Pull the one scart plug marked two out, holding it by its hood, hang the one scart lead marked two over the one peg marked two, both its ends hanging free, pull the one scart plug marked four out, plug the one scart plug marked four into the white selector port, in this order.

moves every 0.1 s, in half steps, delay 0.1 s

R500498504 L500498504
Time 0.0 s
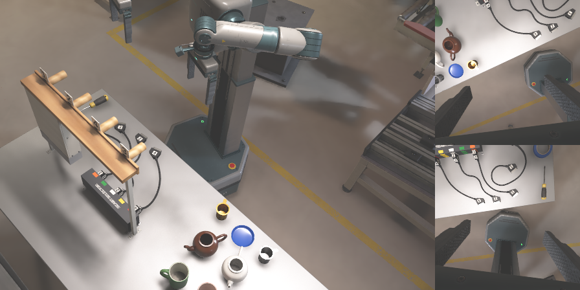C553 R436787588500600500450500587128e417734671 L514793523500600500450500587128e599735531

B500502500
B499508501
B497516502
B496524503
B495532504
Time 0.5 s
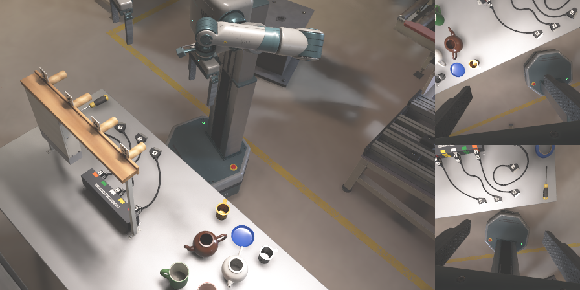C553 R439787584500600500450500587128e421734665 L518793519500600500450500586128e603735527

R509498495 L509500495 B494539505
B493545506
B492550506
B491553507
B490556507
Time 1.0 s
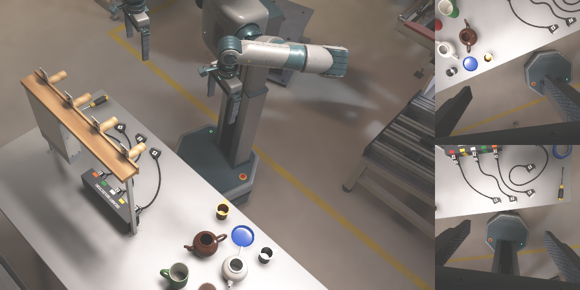C553 R458787561500600500448500585128e437734642 L538793498500600500448500585128e623735509

B490559507
B491560507
B491559508
B490558508
B491556507
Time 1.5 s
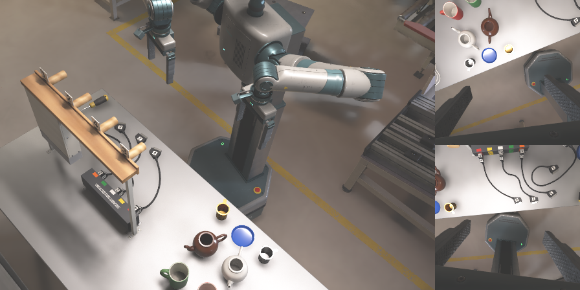C553 R482787533500600500445500584128e458734615 L564793473500600500445500584128e648735486

B492552506
B492548506
B493542506
B495536505
B496529504
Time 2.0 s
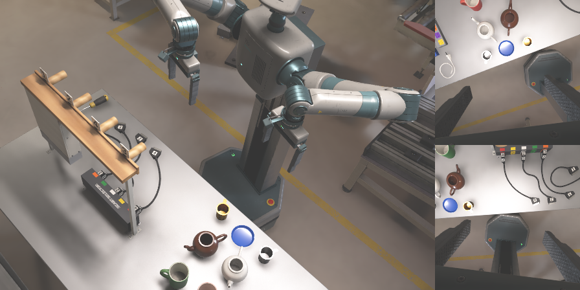C553 R502787513500600500444500583128e475734594 L585793454500600500444500583128e667735469

B496521503
B497513502
hold
hold
hold
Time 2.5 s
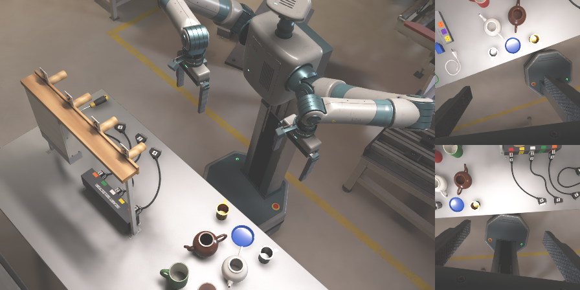C553 R506787508500600500443500582128e480734589 L590793450500600500443500582128e673734465

hold
hold
hold
hold
hold
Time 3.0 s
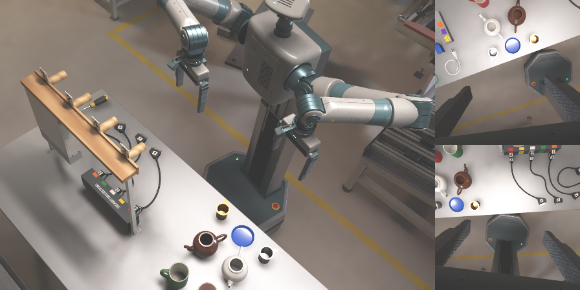C553 R506787508500600500443500582128e480734588 L590793449500600500443500582128e673735465

hold
hold
hold
hold
hold
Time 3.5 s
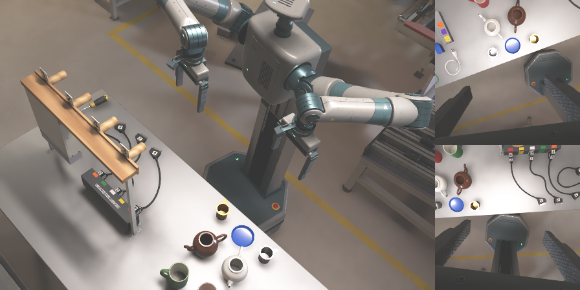C553 R506787508500600500443500582128e480734588 L590793450500600500443500582128e673735465

R492516503498488504497
R481536502499474506492
R468564503498456510500
R459582499496442514495
R453596498497432516500e460556501
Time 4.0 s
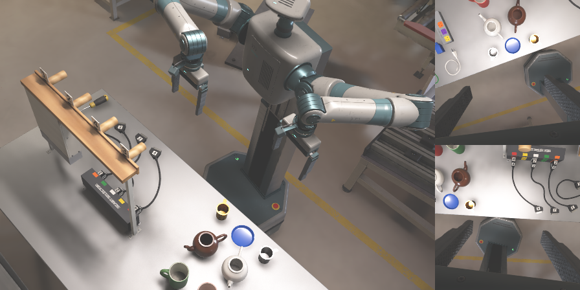C553 R501797508495600499426497568115e475740588 L590793450500600500443500582128e673735465

R453602496496428518495
R453602496496428518500
R455602497496428518495
R456604500498428519500
R457604502499428522494e466562513
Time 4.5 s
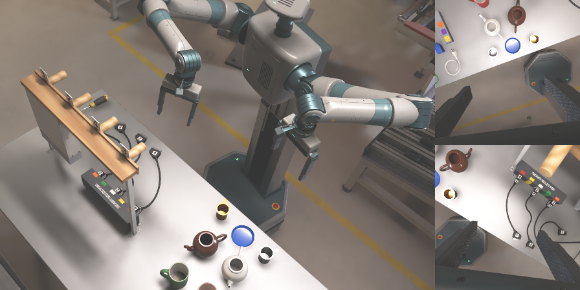C553 R491820506484598491403486519105e466754590 L590793450500600500443500582128e673735465

R460604506501428522500e470558513
R461602508503430523495e472556513
R465602510504430524500e472558513
R468604512506430525495e474558512
R471604515505430527500e479552512
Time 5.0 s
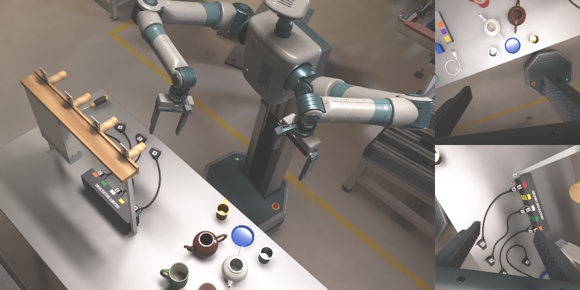C553 R482843507475595482411470467089e460766593 L590793450500600500443500582128e673735465

R473602516507430528495e482550511
R473602516508432530500
R471602515508432530495
R468602512510434531500
R465602508512434532494
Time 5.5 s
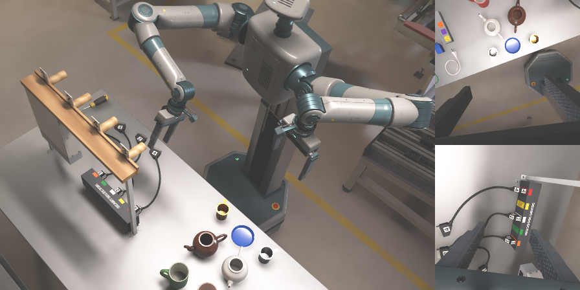C553 R476866510466590473448458426079e456777596 L590793450500600500443500582128e673735465

R459600503514434533500
R456602500515436535495e498544490
R450602494515436535500
R446602488516438538495
R440600481517438539500e503566484
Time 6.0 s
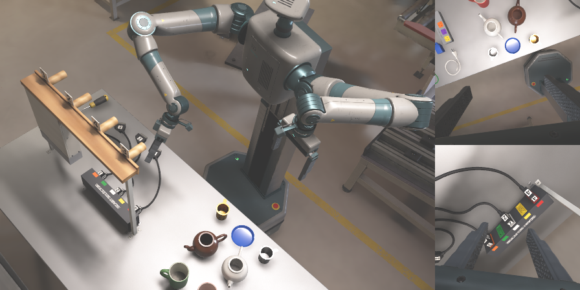C553 R466889508459584464501461408063e455788594 L590793450500600500443500582128e673735465

R438600478517440541494e502582492 Le495500497
R433600473517440541500e499606506
R429600472517440541496e501614512
R429598472517442541500e506612511
R433594473517446541497e511606509
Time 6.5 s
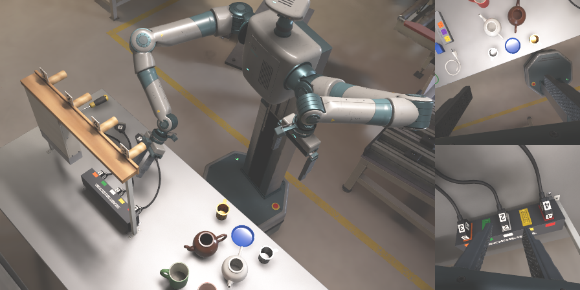C553 R451911502453576455552482416053e456808594 L590793450500600500443500582128e673735465

R443578476513454534500e514586504
R456560482509464528500e513570506
R472536489505478518500e509546504
Re505526503
hold
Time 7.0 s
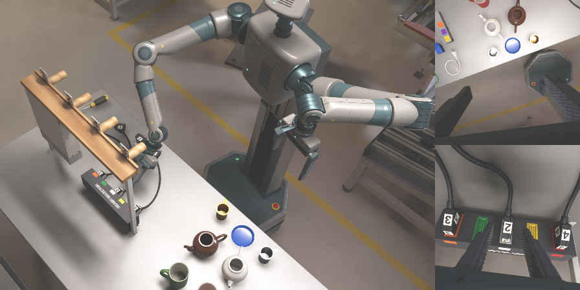C553 R442924498451571449573500431050e458821596 L590793450500600500443500582128e673735465

hold
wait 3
R500496504
hold
hold
hold
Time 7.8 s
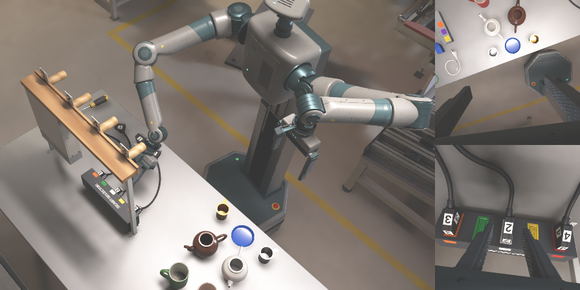C553 R442924498451571449573500431050e458821596 L590793450500600500443500582128e673735465

R493508492
R485522480500500500496
R479532473
R478534470500498500494
R479530475
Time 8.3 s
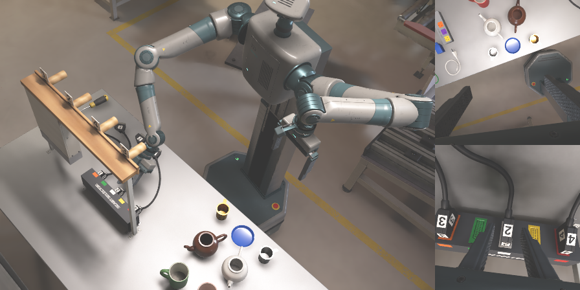C553 R439929494451571449573500431040e460825592 L590793449500600500443500582128e673735465

R481526480
R490518489498500499500
hold
hold
R499496502500500500460
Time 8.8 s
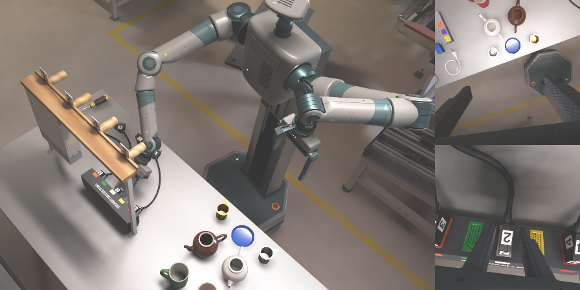C553 R436933491452571448573500432040e463829590 L590793450500600500443500582128e673735465

hold
hold
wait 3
R508496510
R516496518
R523496526
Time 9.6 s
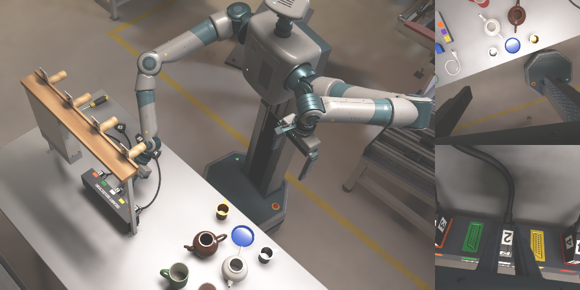C553 R436933491452571448573500432019e462828590 L589793449500600500443500582128e673735465

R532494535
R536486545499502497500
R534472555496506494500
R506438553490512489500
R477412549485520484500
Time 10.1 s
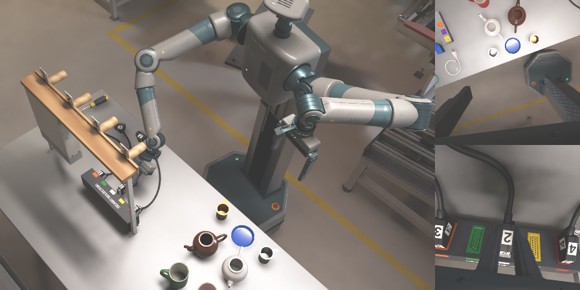C553 R441929498451570448571498430019e458826598 L590793450500600500443500582128e674735465

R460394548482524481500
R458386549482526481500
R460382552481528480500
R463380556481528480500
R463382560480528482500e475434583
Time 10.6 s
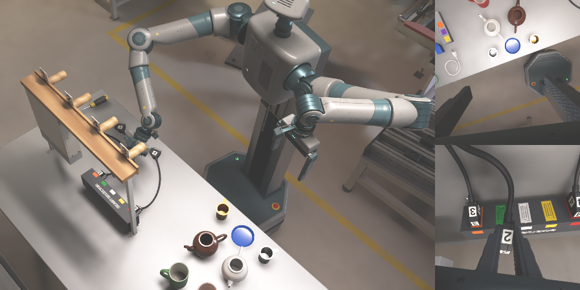C553 R433907508451570448555479420019e450812616 L589793449500600500443500582128e673735465

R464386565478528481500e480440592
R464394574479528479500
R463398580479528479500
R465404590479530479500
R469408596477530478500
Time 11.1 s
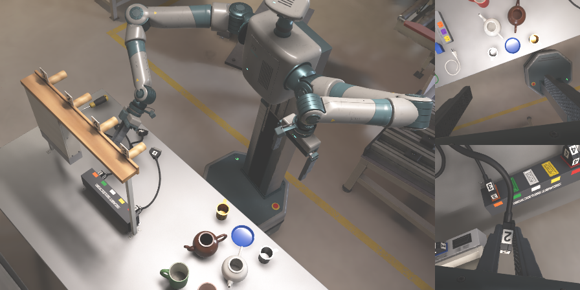C553 R426883524451569447533458415019e447801639 L590793450500600500443500582128e673735465

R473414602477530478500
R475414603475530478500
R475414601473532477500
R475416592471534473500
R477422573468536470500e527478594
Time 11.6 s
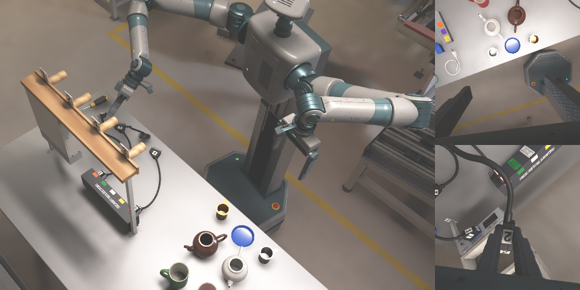C553 R420864545450567446505439421019e451795666 L590793450500600500443500582128e673735465

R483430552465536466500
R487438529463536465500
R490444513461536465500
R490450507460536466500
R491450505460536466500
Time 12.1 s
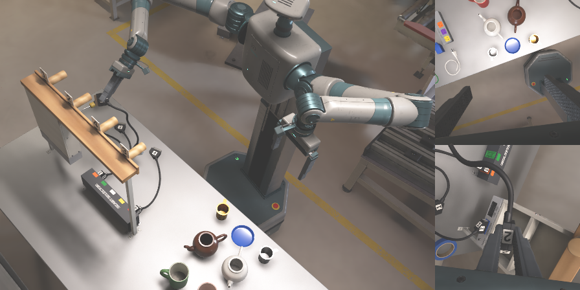C553 R416850554451564441468424444019e455794678 L590793450500600500443500582128e673735465

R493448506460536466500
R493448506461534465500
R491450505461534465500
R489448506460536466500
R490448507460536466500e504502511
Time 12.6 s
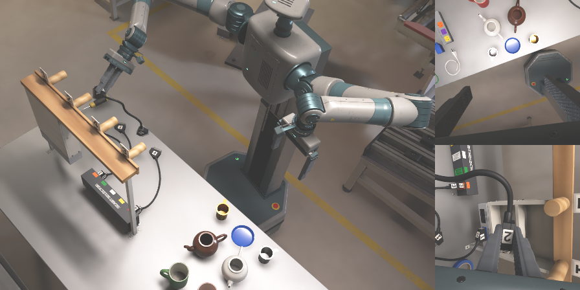C553 R414839555450559436437425480019e457796682 L590793450500600500443500582128e673735465

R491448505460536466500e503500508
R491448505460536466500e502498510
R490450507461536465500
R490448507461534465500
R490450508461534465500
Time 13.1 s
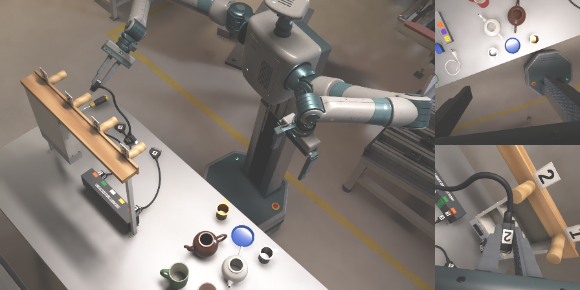C553 R411829556447553434420444520019e458796685 L590793450500600500443500582128e673735465

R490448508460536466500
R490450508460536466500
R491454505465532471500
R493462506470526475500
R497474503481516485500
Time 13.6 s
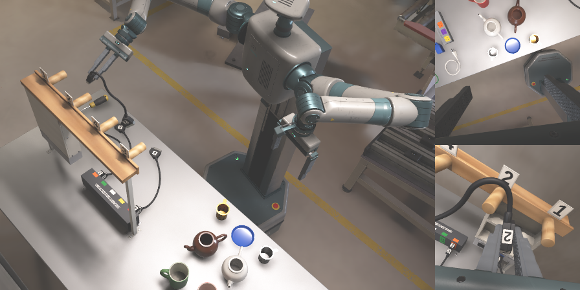C553 R409819557442548434419474553019e458797685 L590793450500600500443500582128e673735465

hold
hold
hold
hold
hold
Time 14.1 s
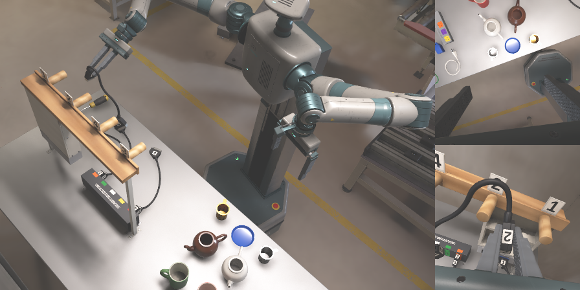C553 R408816557441547434421482558019e458797685 L589793450500600500443500582128e673735465

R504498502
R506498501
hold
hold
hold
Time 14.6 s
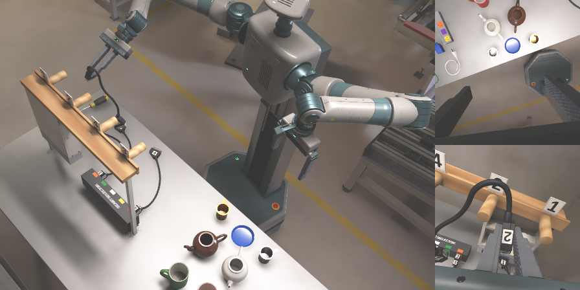C553 R409817557441547434421482558019e458797685 L590793450500600500443500582128e673735465

hold
hold
hold
hold
hold
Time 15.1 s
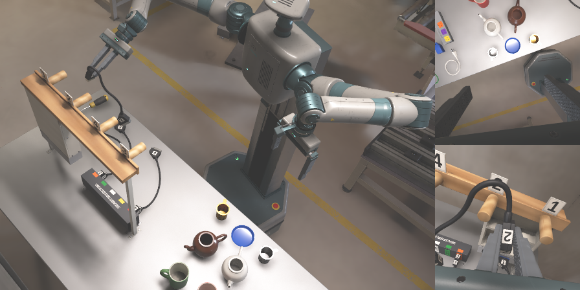C553 R409817557441547434421482558019e458797685 L590793450500600500443500582128e673735465

hold
hold
hold
hold
hold
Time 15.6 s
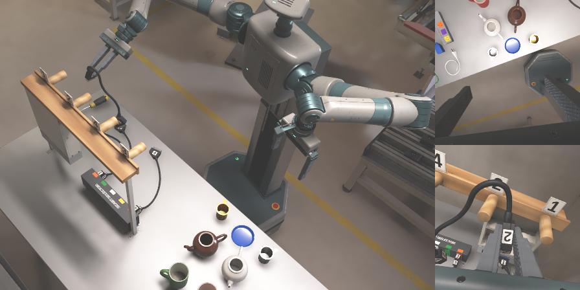C553 R409817557441547434421482558019e458797685 L590793450500600500443500582128e673735465

R482498483498502499500
R461500465
R445502448
R439506441498502499500e472500432
R440516448494506499500
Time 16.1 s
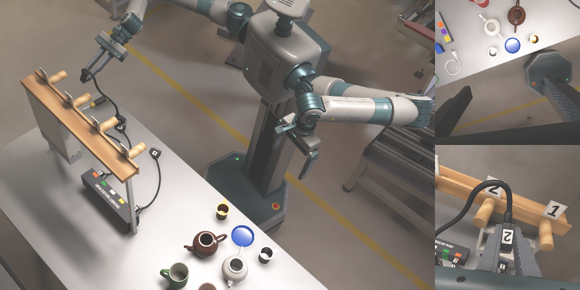C553 R402817551441547434421482559019e454797676 L590793450500600500443500582128e673735465

R448530460489512499500
R464548483484520501500
R477560503479526502500
R487568514478528501500
R491570516476528500500
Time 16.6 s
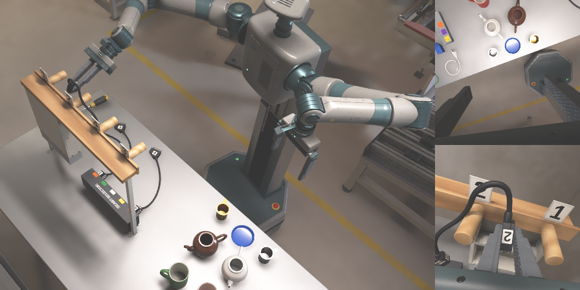C553 R392827545433541438429489569019e453807670 L590793450500600500443500582128e673735465

R493570515478528501500
R496566514478526501500e509572484
R499560511479524503500e509564484
R503556508480520504500
R505554509483520503500
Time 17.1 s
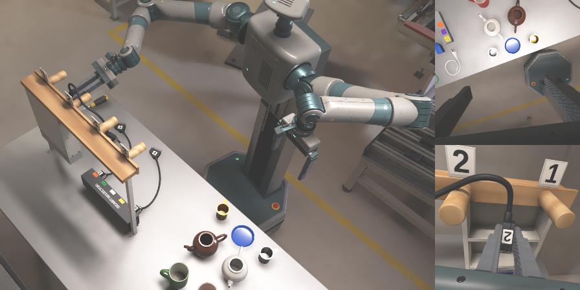C553 R390841547422531446444501583019e455822667 L590793450500600500443500582128e673735465

R505552509485520504500
R505552509485518504500
R505552509483518503500
R506552507484518501500
R505548509484518501500
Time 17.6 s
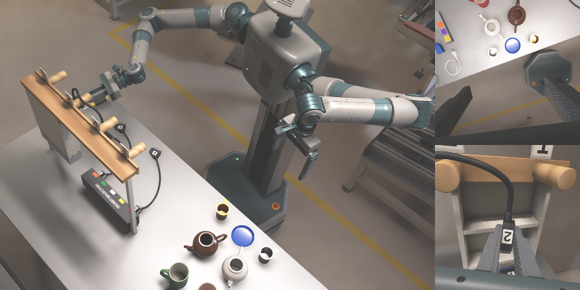C553 R391853548414523454455510589019e458835663 L590793450500600500443500582128e673735465

R504534506e509534480
R502516505495506502500e503514488
hold
hold
hold
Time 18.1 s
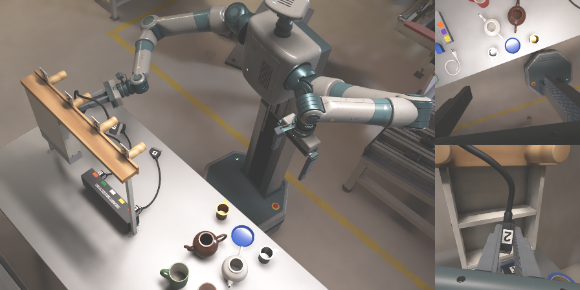C553 R392859549411519459461515591019e459840661 L590793450500600500443500582128e673735465

hold
hold
hold
R498500504
hold
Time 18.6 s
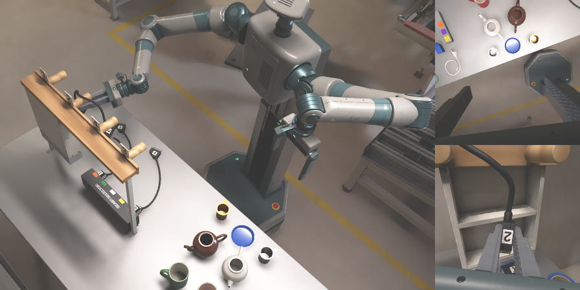C553 R392859549411519459461515591019e459840661 L590793450500600500443500582128e673735465

hold
R501498503
hold
hold
hold
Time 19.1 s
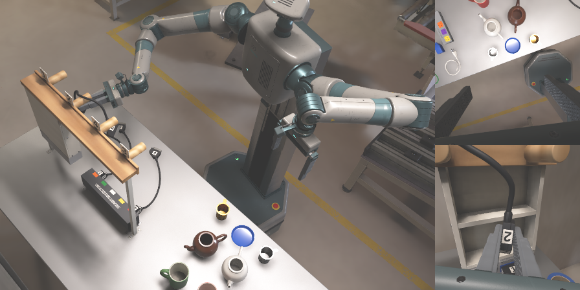C553 R391859549411519459461515591019e459840661 L590793450500600500443500582128e673735465

hold
hold
hold
hold
hold
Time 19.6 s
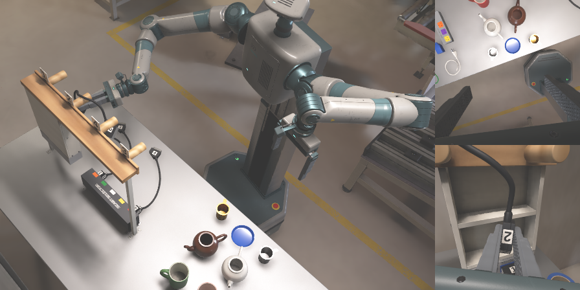C553 R391859549411519459461515591019e459840661 L590793450500600500443500582128e673735465

hold
hold
hold
hold
hold
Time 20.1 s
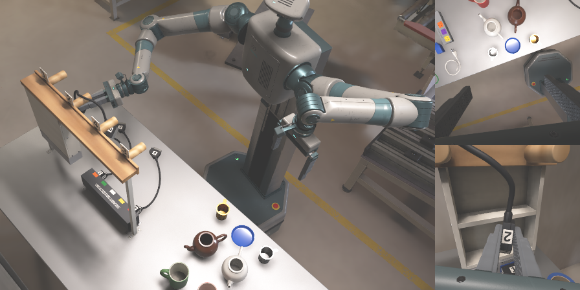C553 R391859549411519459461515591019e459840661 L590793450500600500443500582128e673735465

R501498503500500500511
hold
hold
hold
R501498503500500500525
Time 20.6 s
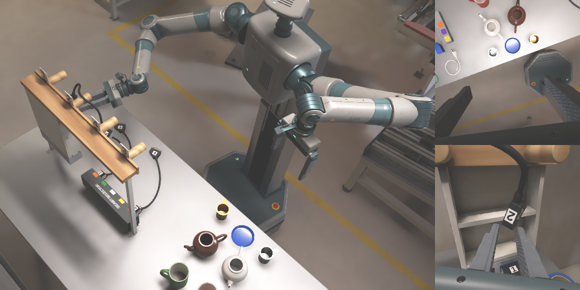C553 R391859549411519459461514591030e459839661 L590793450500600500443500582128e673735465

hold
hold
hold
R505498503
R525494512
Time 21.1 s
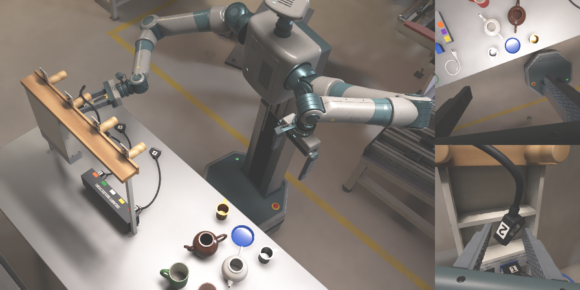C553 R391859549411519459461514591055e459839661 L590793450500600500443500582128e673735465

R550490525
R575488537502498496500
R589492541503494493500e509488544
R591504537509488484500e505474551
R588520529515480476500e502462549
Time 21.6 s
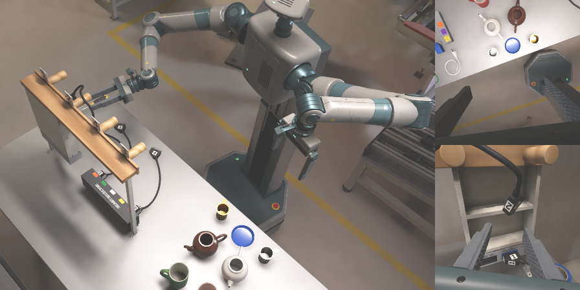C553 R406858555413524457459514590055e461838669 L590793450500600500443500582128e673735465

R585534515519476469500
R584542499522476466500
R588552472524478467500
R590558447526480468500e479498440
R592564426527482471500e475510407
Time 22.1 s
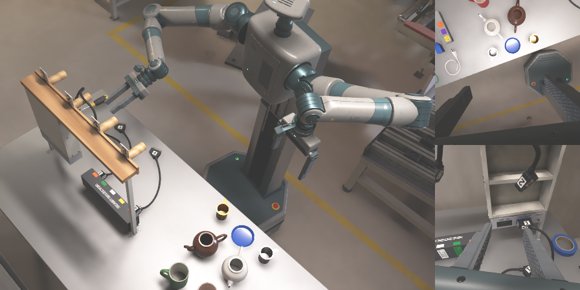C553 R425868553430550450447511584055e459833670 L590793450500600500443500582128e673735465

R588564415528484473497e476516385
R587566408527486475497e481522374
R585562407526488477500e487524371
R584564409526488477500e494520365
R583562411526488477500e501520368
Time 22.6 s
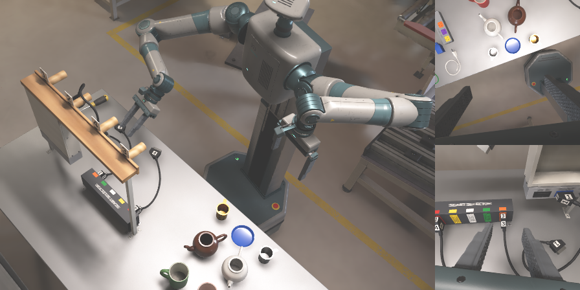C553 R443882533446572455440505580052e455838644 L590793450500600500443500582128e673735465

R585562411524488476500e507516369
R585562411524488476500
R585560411523486478500
R583560411525486479500
R583560411525486479500
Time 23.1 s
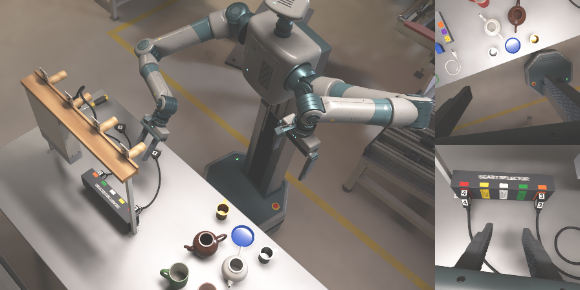C553 R461896512464587466434501575052e459842616 L590793449500600500443500582128e673735465

R579562409523488478500e545506369
R565564407523490478500e552504372
R547566403520490481500e560504376
R512570402514492484500e563506388
R479570407509494491500
